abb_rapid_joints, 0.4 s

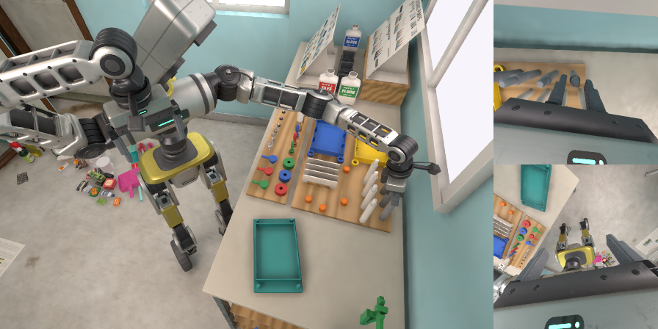R joints 156 26 -106 99 -30 98 -112, 282 -74 499, 0 0 -100, 0 -100 0, 110. L joints 70 51 -57 48 63 -78 23, 580 522 156, 26 13 -96, 49 -87 1, 34. Torso joints 467. Base. Camera 737 -102 929, -54 30 -78, 52 85 -4
T_ROB_R: MoveAbsJ [156.1,25.6,-106.4,98.6,-30.3,97.9,-111.7], vmax, fine, tool0;
T_ROB_R: g_MoveTo 110.0;
T_ROB_L: MoveAbsJ [70.2,50.7,-57.4,48.3,63.4,-78.4,22.8], vmax, fine, tool0;
T_ROB_L: g_MoveTo 33.8;
Set_torso [466.6];
Set_base [0.0,0.0,0.0];

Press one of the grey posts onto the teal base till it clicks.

T_ROB_L: MoveAbsJ [69.4,50.3,-57.3,47.4,63.2,-76.9,22.5], vmax, fine, tool0;
Set_base [0.1,0.0,0.0];
